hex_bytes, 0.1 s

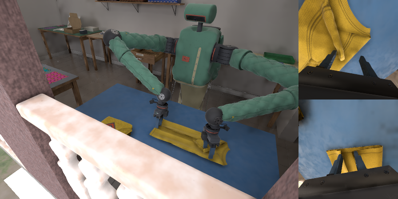R 69 695 741, -12 97 -21, 49 24 84, 35. L 322 687 535, 0 98 -20, 1 -20 -98, 71. Base. Camera 725, 1 56 83, 100 -1 0

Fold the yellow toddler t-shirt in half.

8027E4804800800800AF77FE83980F80080080059A800800800
